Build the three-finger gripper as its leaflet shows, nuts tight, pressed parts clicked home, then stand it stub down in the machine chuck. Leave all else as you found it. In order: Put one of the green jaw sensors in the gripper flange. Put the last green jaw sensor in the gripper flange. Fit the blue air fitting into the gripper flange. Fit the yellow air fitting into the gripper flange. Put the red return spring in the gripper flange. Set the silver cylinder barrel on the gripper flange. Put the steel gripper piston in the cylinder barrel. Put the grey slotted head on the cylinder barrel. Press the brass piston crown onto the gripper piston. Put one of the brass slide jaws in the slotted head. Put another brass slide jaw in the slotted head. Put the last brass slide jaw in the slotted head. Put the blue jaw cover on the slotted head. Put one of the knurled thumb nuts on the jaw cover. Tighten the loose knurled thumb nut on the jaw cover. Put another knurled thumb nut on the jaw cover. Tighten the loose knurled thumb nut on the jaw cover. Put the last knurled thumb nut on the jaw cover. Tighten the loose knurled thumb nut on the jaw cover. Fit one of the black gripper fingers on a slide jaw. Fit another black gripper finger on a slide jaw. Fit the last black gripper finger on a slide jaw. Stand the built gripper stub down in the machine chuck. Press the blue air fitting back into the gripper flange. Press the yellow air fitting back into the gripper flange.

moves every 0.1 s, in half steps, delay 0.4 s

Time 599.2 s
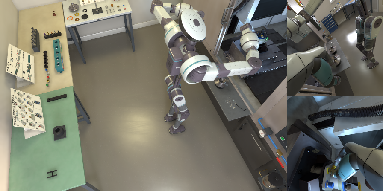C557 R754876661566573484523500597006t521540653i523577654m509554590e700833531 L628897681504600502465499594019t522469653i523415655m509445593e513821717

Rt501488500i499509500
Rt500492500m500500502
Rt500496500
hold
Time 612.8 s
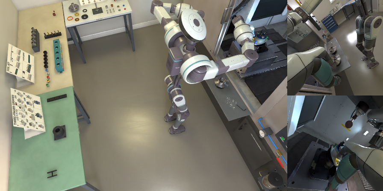C557 R737873661519598495598481500084t522486652i522626654m508554593e696829547 L628897681504600502465499594019t522469653i523415655m509445593e513821717

Rt499500500
hold
hold
hold
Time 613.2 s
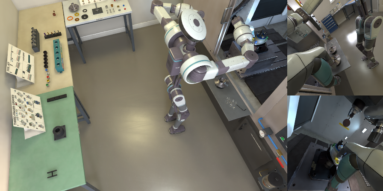C557 R736873660520598499598480496084t522486651i522627654m508554593e696830546 L628897681504600502465499594019t522469653i523415655m509445593e513821717

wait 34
R503502497
R508504493
R510508492
R507508495
R506508498
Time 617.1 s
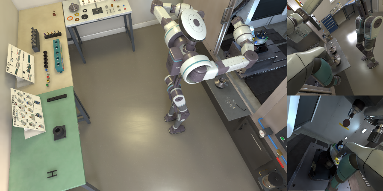C557 R736873660520598499598480496084t521486651i522627654m508554593e696830546 L628897681504600502465499594019t522469653i523415655m509445593e513821717

R504506499
R504504499
R502502499
hold
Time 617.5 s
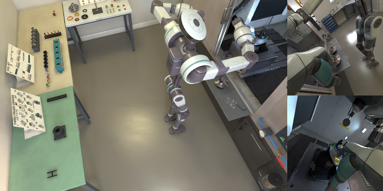C557 R738875659520598499598480496084t521486651i522627654m508554593e696831545 L628897681504600502465499594019t522469653i523415655m509445593e513821717

R500502500
hold
hold
hold
